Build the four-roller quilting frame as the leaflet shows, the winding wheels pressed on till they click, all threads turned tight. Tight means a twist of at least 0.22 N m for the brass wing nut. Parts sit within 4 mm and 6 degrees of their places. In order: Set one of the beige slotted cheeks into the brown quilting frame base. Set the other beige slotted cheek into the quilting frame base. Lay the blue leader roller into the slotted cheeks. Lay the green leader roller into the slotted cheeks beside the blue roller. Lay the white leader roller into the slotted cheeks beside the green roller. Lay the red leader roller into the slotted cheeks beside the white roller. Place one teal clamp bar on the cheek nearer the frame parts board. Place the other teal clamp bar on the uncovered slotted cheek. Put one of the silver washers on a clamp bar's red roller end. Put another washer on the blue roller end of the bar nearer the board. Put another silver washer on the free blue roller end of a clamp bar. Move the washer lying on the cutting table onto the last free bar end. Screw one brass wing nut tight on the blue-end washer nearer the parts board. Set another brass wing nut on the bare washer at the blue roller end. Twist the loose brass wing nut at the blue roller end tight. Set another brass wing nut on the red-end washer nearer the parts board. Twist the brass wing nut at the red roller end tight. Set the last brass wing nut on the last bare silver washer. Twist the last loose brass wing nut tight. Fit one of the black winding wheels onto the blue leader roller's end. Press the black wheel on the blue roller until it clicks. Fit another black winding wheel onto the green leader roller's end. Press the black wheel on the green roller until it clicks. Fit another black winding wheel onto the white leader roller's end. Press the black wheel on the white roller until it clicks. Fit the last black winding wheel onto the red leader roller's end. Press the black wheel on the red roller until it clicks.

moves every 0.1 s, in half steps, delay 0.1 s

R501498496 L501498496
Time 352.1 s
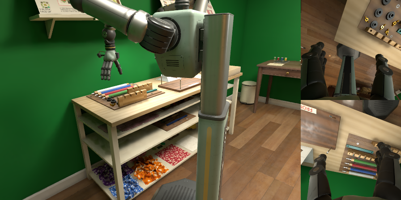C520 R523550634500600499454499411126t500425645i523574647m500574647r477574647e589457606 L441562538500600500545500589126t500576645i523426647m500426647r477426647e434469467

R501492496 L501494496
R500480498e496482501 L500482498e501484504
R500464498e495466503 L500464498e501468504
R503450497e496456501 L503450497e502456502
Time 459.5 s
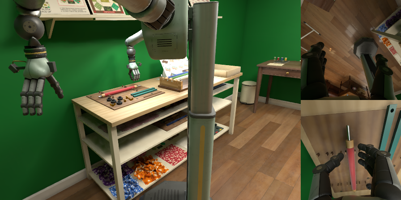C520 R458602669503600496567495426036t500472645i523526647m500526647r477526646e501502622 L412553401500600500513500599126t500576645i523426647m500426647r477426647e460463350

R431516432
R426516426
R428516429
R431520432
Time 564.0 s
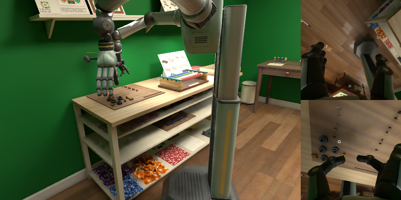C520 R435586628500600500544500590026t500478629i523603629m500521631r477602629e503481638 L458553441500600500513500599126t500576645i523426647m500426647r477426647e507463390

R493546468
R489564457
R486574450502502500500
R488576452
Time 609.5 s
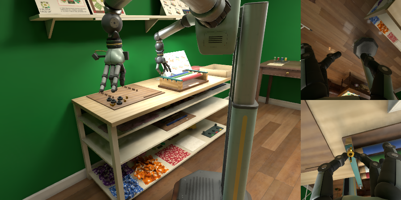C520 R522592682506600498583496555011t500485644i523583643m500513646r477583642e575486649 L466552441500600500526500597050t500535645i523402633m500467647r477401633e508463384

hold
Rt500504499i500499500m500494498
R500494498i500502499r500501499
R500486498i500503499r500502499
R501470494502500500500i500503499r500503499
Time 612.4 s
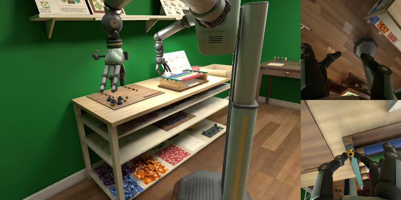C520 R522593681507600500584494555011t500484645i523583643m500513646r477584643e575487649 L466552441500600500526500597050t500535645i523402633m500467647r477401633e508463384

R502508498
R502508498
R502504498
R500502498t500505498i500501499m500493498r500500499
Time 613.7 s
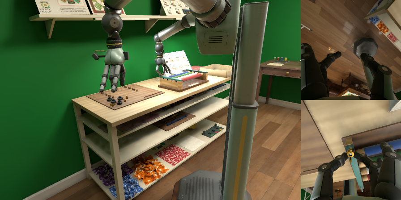C520 R522595681507600500584494555011t500485645i523579645m500513646r477578645e574487649 L466552441500600500526500597050t500535645i523402633m500467647r477401633e508463384

hold
R502498500t500499500m500501500
R503496503t500499500
R505494505t500495500m500504500
R506494510500502500500t500490500i500510495m500509500r500510494
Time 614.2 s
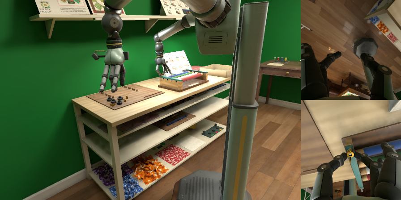C520 R522595682507600500584494555015t500482645i523580644m500515647r477580644e574487649 L466552441500600500526500597050t500535645i523402633m500467647r477401633e508463384

R507496526500510500500t500486499i500513493m500512500r500516490
R510498539502518500500t500487499i500517489r500517489
R527500537502522500500t500491499i500514490r500513491
R546498522502522500500t500499500m500502500r500508493
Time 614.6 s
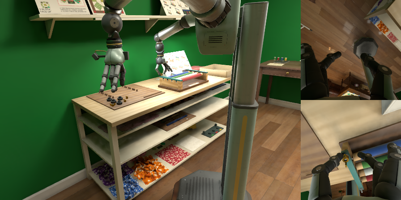C520 R524594688507600500588494547039t500469645i523594636m500526647r477595635e573488649 L466552441500600500526500597050t500535645i523402633m500467647r477401633e508463384

R556498496502522500500t500504500i500506495r500505495
R554498471502522500500t500507500
R536498448500522500500t500508500i500502498r500504496
R508498434500522500500t500507500r500504496
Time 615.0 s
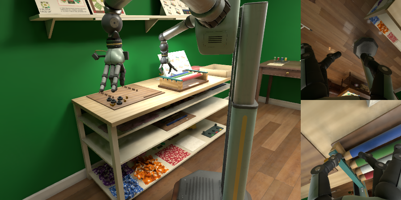C520 R534595687506600500595494531041t500468645i523601630m500527647r477598633e583488650 L466552441500600500526500597050t500535645i523402633m500467647r477401633e508463384

R476496441500522502500t500505500
R456498460500520500500
R449500491500520500500
R453500516500522500500t500498500r500504496
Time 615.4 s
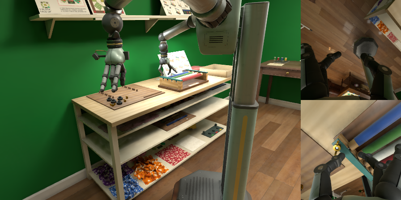C520 R528595677506600500599494515033t500476644i523602629m500527647r477598633e586488650 L466552441500600500526500597050t500535645i523402633m500467647r477401633e507463384

R479500538502522500500t500496501
R504500546502522500500
R533498536502522500500t500495501
R551498517502524502500t500497500r500504496
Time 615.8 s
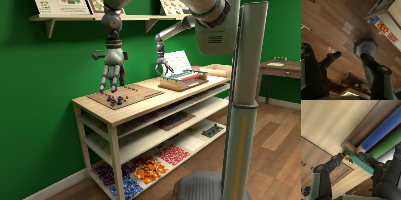C520 R524595685506600499600494498037t500472645i523602629m500527647r477598633e577489649 L465552441500600500526500597050t500535645i523402633m500467647r477401633e508463384

R557498490502524502500
R548498466500522500500
R524498446500522498500t500504499
R495498438500522500500
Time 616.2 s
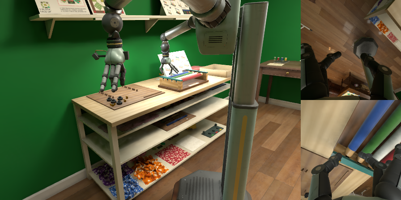C520 R534595682504600499598496480042t500468646i523602629m500527647r477597634e588489651 L466552441500600500526500597050t500535645i523402633m500467647r477401633e508463384

R468498450500522500500t500505499r500504496
R451498471500520500500
R447500499500520500500e444498496
R458500524500522500500t500499500e442498495
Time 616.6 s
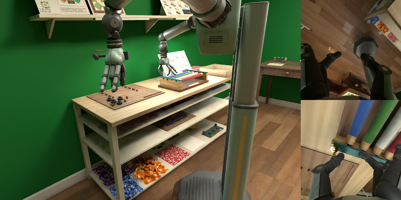C520 R527595674504600499593496464035t500474644i523602629m500527647r477597634e587489650 L466552441500600500526500597050t500535645i523402633m500467647r477401633e507463384

R481498541500522500500t500498500
R509500543502522500500t500497501r500504497
R536500532502524502500t500496501
R554498514502524502500
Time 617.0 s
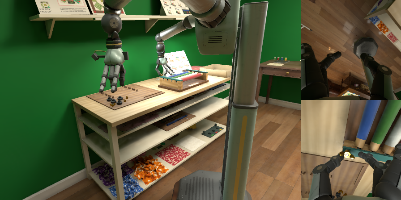C520 R524595681504600499586496449036t500473644i523602629m500527647r477598634e579489650 L465552441500600500526500597050t500535645i523402633m500467647r477401633e508463384

R552498485500522500500r500504496
R542498460500522500500
R514500444500522498500r500504497
R486498442500522500500t500503499
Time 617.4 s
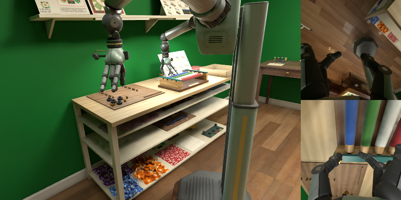C520 R533595678503600499576497435041t500468645i523602629m500527647r477599632e590489651 L466552441500600500526500597050t500535645i523402633m500467647r477401633e508463384

R460498457500522500500t500504499
R447498478500522500500t500504499
R447498507500522500500
R458500532500522502500
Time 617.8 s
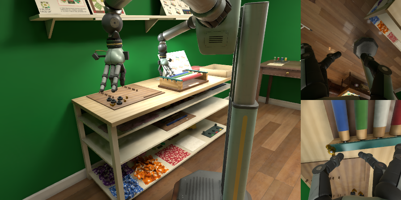C520 R525595671503600499564497423036t500473644i523602629m500527647r477603629e587490650 L466552441500600500526500597050t500535645i523402633m500467647r477401633e507463384

R486500546500522502500t500499501
R515498544500522500500t500498501
R537498527500522500500t500497501
R548500506500520500500t500497501
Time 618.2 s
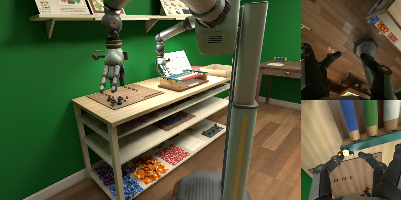C520 R522596679502600498550498413036t500473645i523602629m500527647r477603629e580491650 L465552441500600500526500597050t500535645i523402633m500467647r477401633e508463384

R540500496502514498500
hold
R505498497500500500500
Rt500503499
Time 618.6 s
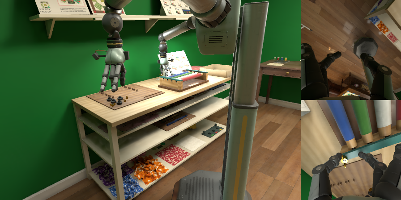C520 R527596679502600499543498410040t500469646i523602629m500527647r477603629e586490650 L466552441500600500526500597050t500535645i523402633m500467647r477401633e508463384

hold
R506498493t500503499
R519496480t500503499
R527496463t500504499
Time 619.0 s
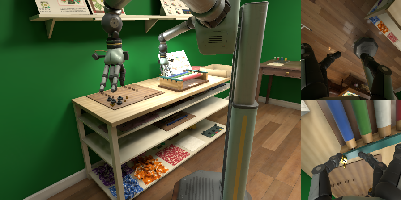C520 R528596679502600499543498410040t500469645i523602629m500527647r477603629e586490650 L465552441500600500526500597050t500535645i523402633m500467647r477401633e507463384

R511498451
R484498451t500505499
R458498468
R445498490e445500498
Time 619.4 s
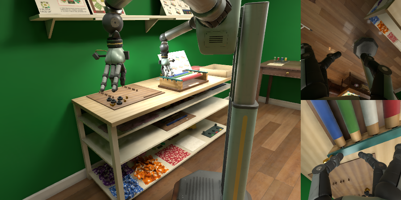C520 R528596670502600499543498410037t500472645i523602629m500527647r477603629e591490650 L466552441500600500526500597050t500535645i523402633m500467647r477401633e508463384

R451498518e439496497
R469498540
R501498549t500498501
R525500542500506500500t500500501m500498500
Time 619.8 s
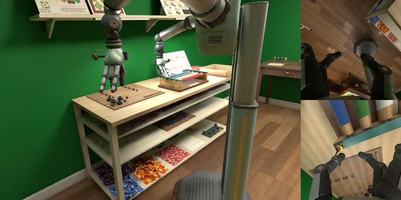C520 R519596675502600499543498410033t500476644i523602629m500527647r477603629e580490650 L465552441500600500526500597050t500535645i523402633m500467647r477401633e507463384

R523500527500528500500t500503501m500495500
R515502514500550498500t500499501
R507502504500562498500m500495500
R506500501500566498500m500495500
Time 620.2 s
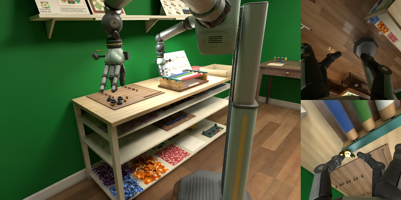C520 R521596680501600498520498402030t500475645i523602629m500523647r477603629e580491650 L466552441500600500526500597050t500535645i523402633m500467647r477401633e508463384

R507500504501566496500t500501500m500499500r500499501
R509500504501566496500t500508497i500498502m500489496r500497503
R509500504500566498500t500518494i500496503m500476490r500494505
R512500503500566498500t500524490i500494505m500467483r500494505
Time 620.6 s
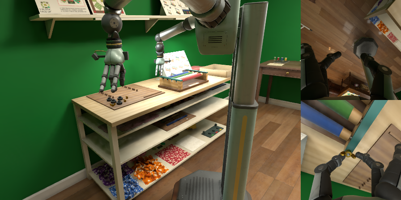C520 R520596681502600498472499404024t500477644i523602630m500519646r477602630e579492650 L465552441500600500526500597050t500535645i523402633m500467647r477401633e508463384

R510498500500568498500i500494505m500470485r500494505
R507496497500570498500t500518493i500494505m500478489r500494505
R507496495500570498500t500514495i500493505m500482492r500494505
R507496495500572498500t500511496i500493504m500485494r500493505
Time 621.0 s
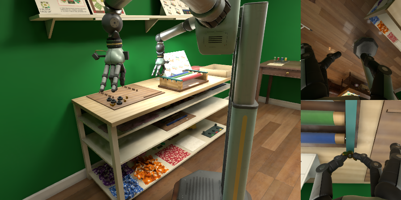C520 R521596682501600498430500429012t500482643i523595635m500512644r477595636e579493649 L466552441500600500526500597050t500535645i523402633m500467647r477401633e508463384

R507496495500574498500t500509497i500493504m500487495e494500501
R508496493500568498500t500508497i500493504m500490496
R508496493500544498500t500506498i500494503m500492497r500497502
R508498493500520498500i500495503m500493498r500497502
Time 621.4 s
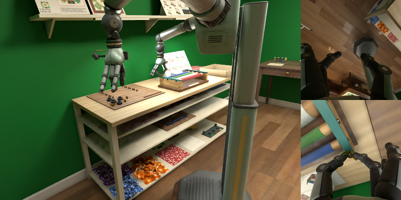C520 R521596682501600498405501469014t500482644i523587640m500513645r477589640e579494649 L465552441500600500526500597050t500535645i523402633m500467647r477401633e508463384

Rt500505499i500495503m500493498
Rm500493498r500499500
R503496497500500500500t500504499i500496502m500494498
Ri500496502
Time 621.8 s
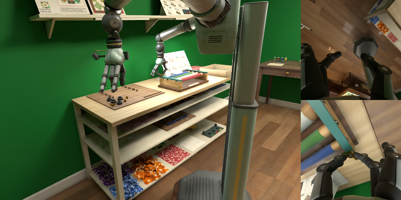C520 R521596682501600499404501472015t500482644i523581643m500514645r477586642e580494649 L466552441500600500526500597050t500535645i523402633m500467647r477401633e508463384

Rm500493498r500497502
R503498497t500505498r500495502
R502498498500500500500
hold
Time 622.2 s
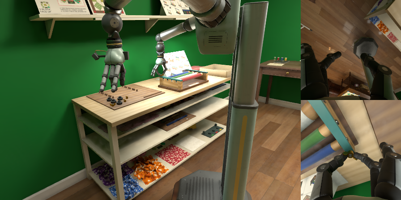C520 R521596682501600499404501471015t500482644i523578645m500514645r477583643e579494649 L466552441500600500526500597050t500535645i523402633m500467647r477401633e508463384

Rr500497501
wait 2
R503498497500490498500t500503499i500503499m500495499r500502499
R506496493500466498500t500499500i500512494m500501500r500511494
R506496493500446500500t500496500i500518489m500506501r500518489
